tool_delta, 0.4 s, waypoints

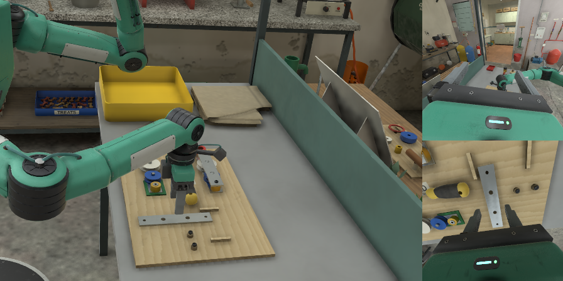R -2 759 1069, 0 100 0, 23 0 -97, 56. L -110 287 1313, 58 7 -81, -80 22 -56, 110. Camera 1665, 5 48 88, 99 -11 0

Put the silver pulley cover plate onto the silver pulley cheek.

R500500545500500499500 L500500500500500500500
